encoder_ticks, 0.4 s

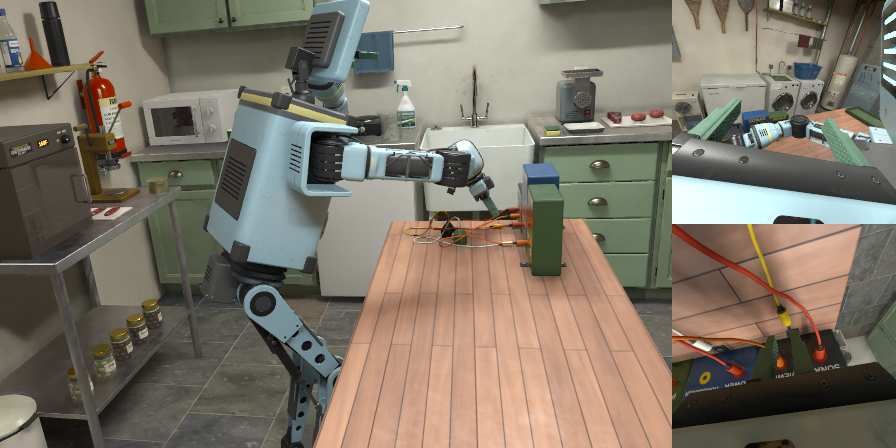R joints 102 19 -91 72 51 -84 96, 658 -166 59, 39 -31 -87, 62 79 0, 19. L joints 104 19 -14 136 -104 85 33, 330 46 566, 41 -91 -7, -91 -41 -9, 110. Torso joints 435. Base. Camera -562 -1629 682, 39 87 -32, 90 -43 -8
3206,2260,1015,2867,2625,1087,3139,19,3227,2259,1893,3591,863,3015,2422,110,435,0,0,2048

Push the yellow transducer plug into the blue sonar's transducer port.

3193,2260,987,2853,2618,1145,3112,22,3229,2259,1893,3590,863,3015,2422,110,435,0,0,2048
